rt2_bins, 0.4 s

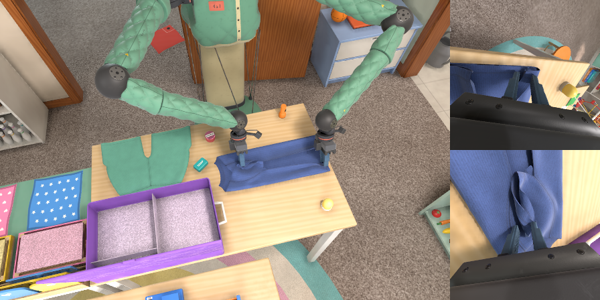R 714 -52 815, 43 0 -90, 90 1 43, 24. L 789 307 810, 43 1 -90, 90 1 43, 24. Base. Camera 1386 -186 2048, -52 5 -85, 18 98 -5

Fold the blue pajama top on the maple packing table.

0 116 132 127 128 128 128 198 122 128 129 128 128 128 199 128 128 128
